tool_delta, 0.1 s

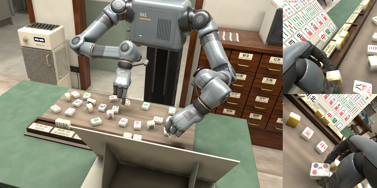R -55 599 900, -9 100 -5, -16 -6 -98, 12, tips 16 26 123, 25 65 125, 6 44 65, -13 41 58. L 148 592 693, -16 94 30, 80 -5 60, 6, tips 16 -31 123, 25 -62 124, 6 -45 63, -13 -42 57. Base. Camera 675, 3 53 85, 100 -5 0

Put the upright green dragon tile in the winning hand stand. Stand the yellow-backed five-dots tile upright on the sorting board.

R476491501496482500488t503513497i499487496m500500499r500501499 L508478502506501483494t502489497i499510496m500500500r500501500 B500500500
